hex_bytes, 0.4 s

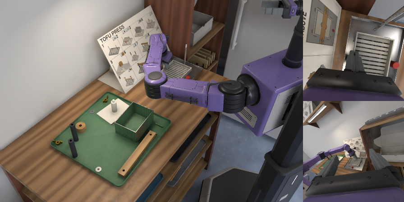R 530 677 1308, -99 7 15, 16 18 97, 94. L 80 1012 1306, 23 92 31, 81 -1 -59, 3. Base. Camera 1055, 0 70 71, 100 0 0

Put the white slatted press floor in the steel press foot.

8008008008008008000007F8800813800800800FFA800800800
